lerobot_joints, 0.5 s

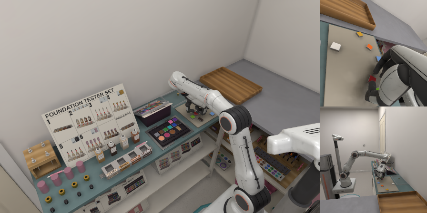R joints 7 27 76 -72 120 81, 592 -196 20, 0 0 -100, -62 -78 0, 12, tips 24 43 154, 24 90 157, 9 61 105, -14 57 94, -30 56 85. Torso joints 296. Base. Camera -45 585 930, 60 -46 -66, -61 -79 0
{"j1.pos": 7.4, "j2.pos": 26.8, "j3.pos": 76.0, "j4.pos": -72.4, "j5.pos": 120.2, "j6.pos": 81.5, "grip.pos": 8, "thumb_x.pos": 24.5, "thumb_y.pos": 43.0, "thumb_z.pos": 154.2, "index_x.pos": 24.5, "index_y.pos": 90.2, "index_z.pos": 156.9, "middle_x.pos": 8.9, "middle_y.pos": 61.5, "middle_z.pos": 104.8, "ring_x.pos": -14.0, "ring_y.pos": 56.9, "ring_z.pos": 93.9, "little_x.pos": -30.5, "little_y.pos": 55.5, "little_z.pos": 84.6, "t1.pos": 296.0, "forward.pos": 0.0, "left.pos": 0.0, "turn_left.pos": 0.0}

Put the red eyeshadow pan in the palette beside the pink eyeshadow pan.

{"j1.pos": 7.4, "j2.pos": 26.9, "j3.pos": 76.8, "j4.pos": -71.6, "j5.pos": 118.9, "j6.pos": 82.7, "grip.pos": 8, "thumb_x.pos": 24.5, "thumb_y.pos": 44.5, "thumb_z.pos": 154.8, "index_x.pos": 24.8, "index_y.pos": 88.5, "index_z.pos": 156.8, "middle_x.pos": 8.7, "middle_y.pos": 61.9, "middle_z.pos": 105.1, "ring_x.pos": -14.1, "ring_y.pos": 57.1, "ring_z.pos": 93.1, "little_x.pos": -30.2, "little_y.pos": 55.5, "little_z.pos": 84.8, "t1.pos": 296.0, "forward.pos": -0.1, "left.pos": 0.0, "turn_left.pos": 0.0}
